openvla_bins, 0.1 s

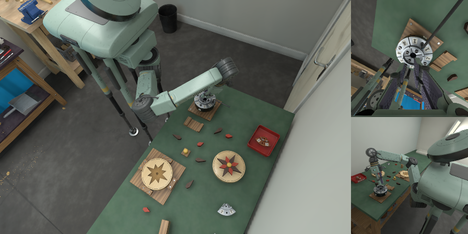R 154 -122 1024, -19 25 95, -3 96 -26, 20. Base. Camera 996, -11 -47 -87

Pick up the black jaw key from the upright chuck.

133 130 126 132 120 88 44 128 128 128
